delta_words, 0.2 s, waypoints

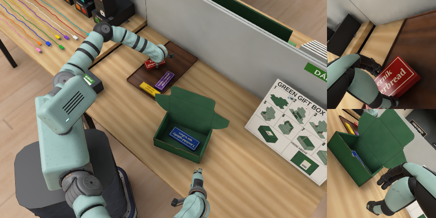R 117 1192 390, 5 97 25, 21 -25 94, 36, tips 13 15 104, 17 63 105, 4 64 105. L -62 1321 1119, 0 100 0, 39 0 -92, 51, tips 13 -6 104, 18 -69 105, 3 -70 105. Base. Camera 1356, -1 85 52, 100 1 0

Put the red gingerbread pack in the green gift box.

R right 0 tipaway 0 open 1t500499500i500500500m500499500 L left 7 up 36 near 29 cw 1 close 15t500488499i500508499m500504499 B500500500
